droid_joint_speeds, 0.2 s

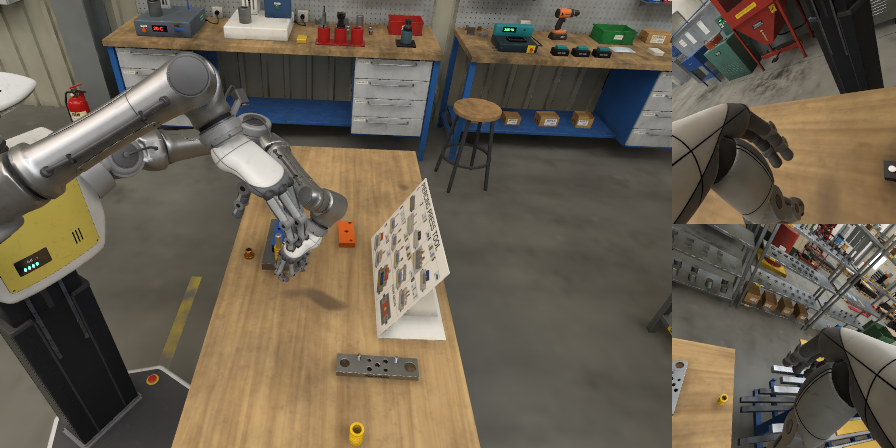R joints 121 23 -68 51 -100 92 -127, 659 130 573, 0 0 -100, 100 0 0, 104, tips 9 -10 133, 25 112 135, 7 113 135, -11 113 131. L joints 30 79 -37 103 119 -82 -86, 473 429 107, -4 0 -100, 33 94 -1, 43, tips 14 -21 134, 26 -80 136, 7 -80 135, -11 -44 71. Torso joints 834. Base. Camera 1037 -304 1031, -39 67 -63, 85 53 3

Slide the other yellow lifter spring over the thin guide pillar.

[0.00, 0.00, 0.00, 0.01, 0.00, 0.00, 0.01, 0.00, 0.000, 0.000, 0.000, 0.000, 0.000, 0.000, 0.000, 0.000, 0.000, 0.000, 0.000, 0.000, 0.25, -0.35, -0.08, -0.12, -0.30, 0.38, 0.81, 0.58, 0.000, 0.000, 0.000, 0.000, 0.000, 0.000, 0.000, 0.000, 0.000, 0.000, 0.000, 0.000, 0.005, 0.000, 0.000, 0.00]
